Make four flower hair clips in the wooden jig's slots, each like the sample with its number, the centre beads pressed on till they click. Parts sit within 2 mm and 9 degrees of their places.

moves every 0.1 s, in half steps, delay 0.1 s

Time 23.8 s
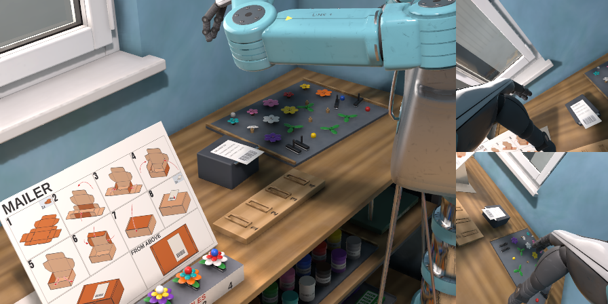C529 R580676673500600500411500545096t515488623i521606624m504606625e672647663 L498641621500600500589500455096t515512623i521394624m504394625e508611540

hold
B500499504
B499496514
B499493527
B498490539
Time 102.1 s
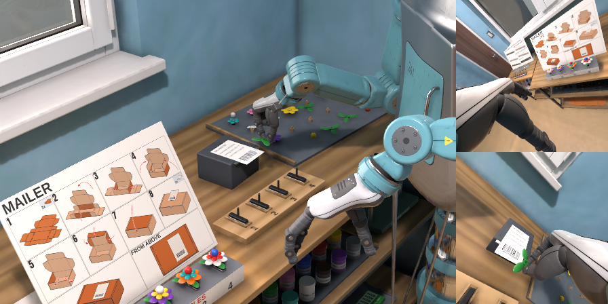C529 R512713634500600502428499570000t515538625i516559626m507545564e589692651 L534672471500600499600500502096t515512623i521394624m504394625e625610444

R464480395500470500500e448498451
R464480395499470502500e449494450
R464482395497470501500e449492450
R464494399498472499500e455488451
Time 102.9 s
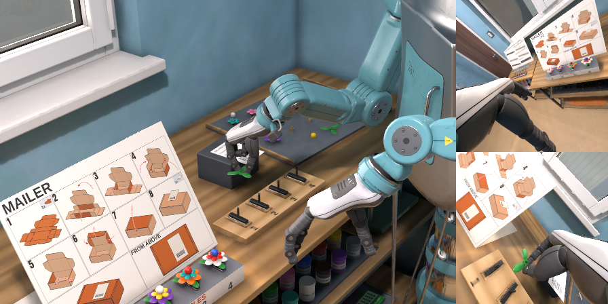C529 R499715597500600503408499538000t515538625i516559626m507545564e573689636 L534672470500600499600500502096t515512623i521394624m504394625e625610444

R499566497e492498538
R501540503e491496528
R501518503
hold
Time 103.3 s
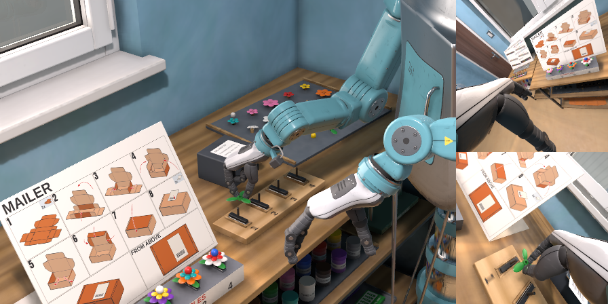C529 R499727596500600502406499535000t515538625i516559626m507545564e572688641 L534672471500600499600500502096t515512623i521394624m504394625e625610444

hold
R500500500
R498500496
R497502491
R495502489500498500500
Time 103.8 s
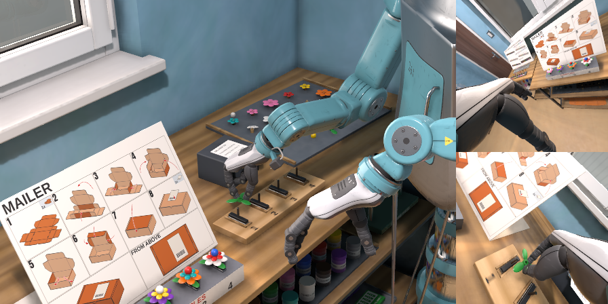C529 R499727596500600501406499535000t515538625i516559626m507545564e571688640 L534672471500600499600500502096t515512623i521394624m504394625e625610444

R495502489
R497502491
R497502491
R498504492
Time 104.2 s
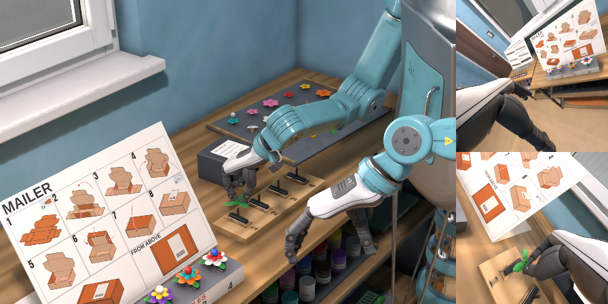C529 R498727593500600501406499534000t515538625i516559626m507545564e571688638 L534672471500600499600500502096t515512623i521394624m504394625e625610444

R497506493499498502500
R499508497
R500510500
R500512500
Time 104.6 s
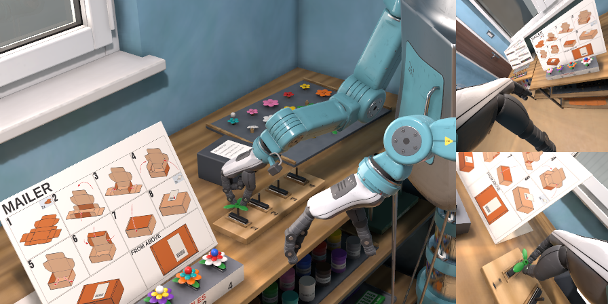C529 R498729592499600501406499533000t515538625i516559626m507545564e571688638 L534672471500600499600500502096t515512623i521394624m504394625e625610444

R500512500
R500510500
R500510500
R500510500
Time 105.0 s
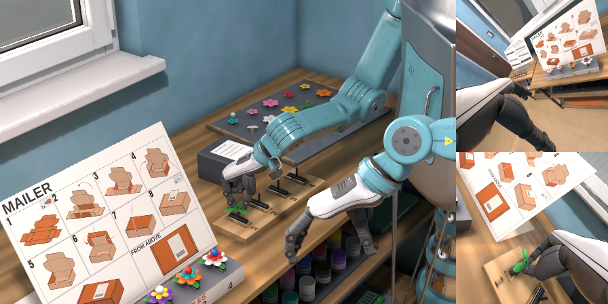C529 R498731592499600501406499533000t515538625i516559626m507545564e571688638 L534672471500600499600500502096t515512623i521394624m504394625e625610444

R500510500
R500510500
R500510500
hold
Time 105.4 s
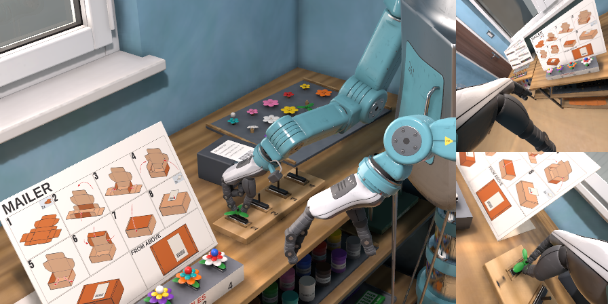C529 R498733592499600501406499533000t515538625i516559626m507545564e572688638 L534672471500600499600500502096t515512623i521394624m504394625e625610444

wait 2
Rt501504499i501496499
R500498500t500499500i500499500
Ri500501500
R500496500t500499500i500502500
R500490500t500498500i500502500
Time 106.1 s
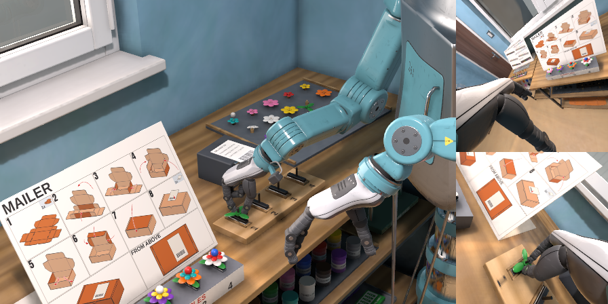C529 R498733592499600501406499533001t515536625i516560626m507545564e572688638 L534672471500600499600500502096t515512623i521394624m504394625e625610444

R499484502t500497500i499503500
R499482502t500491499i499507499m500500502
R500482500t500487499i499512499m500497504
R500482500t500488500i500509500m500498505
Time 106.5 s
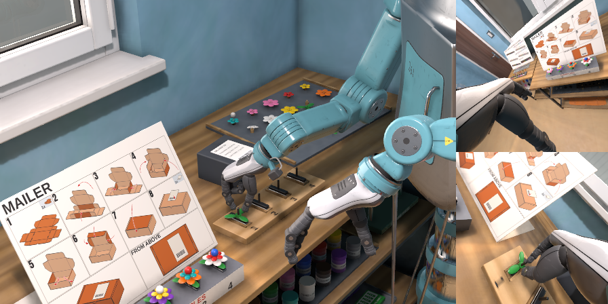C529 R498730592499600501406499533009t515531624i515565625m507545565e571688638 L534672471500600500600500502096t515512623i521394624m504394625e625610444

R498480499t500493500i500505500m500500503
R500482500m500501506
R501484498
hold
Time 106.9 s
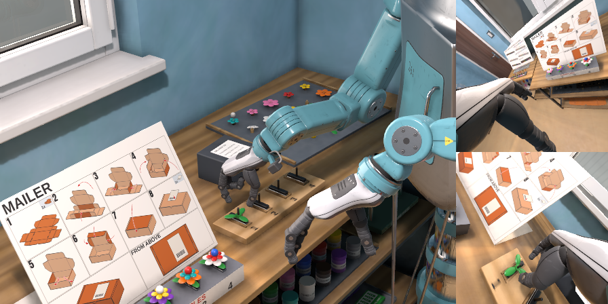C529 R498726592499600501406499533021t515522624i515572625m507543573e571688638 L534672471500600499600500502096t515512623i521394624m504394625e625610444

R500498500
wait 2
Rt500499500i500502500
Rt500492502i500510502
Rt500480502i500521501
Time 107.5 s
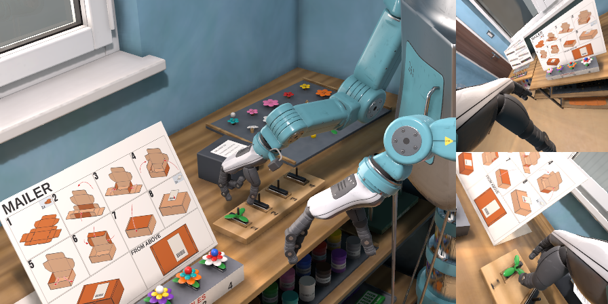C529 R498726592499600501406499533023t515521624i515574625m507544574e571688638 L534672471500600499600500502096t515512623i521394624m504394625e625610444

Rt500473500i500527499
Rt501475497i501522497
hold
Rt500493498i500504499
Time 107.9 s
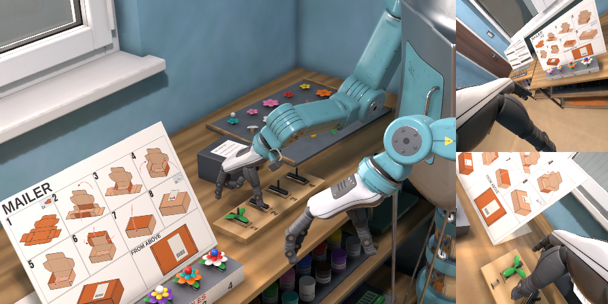C529 R498726592499600501406499533067t515492624i515604624m507544574e571688638 L534672471500600499600500502096t515512623i521394624m504394625e625610444

hold
hold
R500480500t500505501i500494501
R502458504500502500500t500511501i500489501
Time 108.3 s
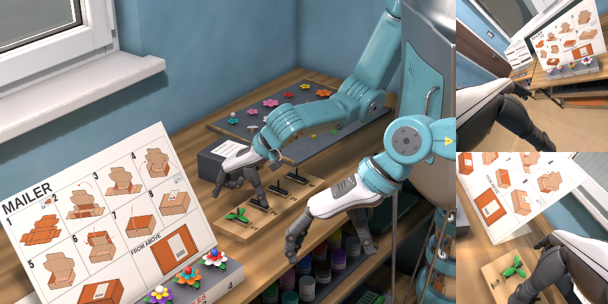C529 R498725592499600501406499533071t515488623i515605624m507544574e570688638 L534672471500600499600500502096t515512623i521394624m504394625e625610444

R507434512500504500500t500512501i500488501e486494507
R516422527500506500500t500511499i500487493
R530438553501508498500t500510494i500487487
R546468579501508498500t500512486i501488484
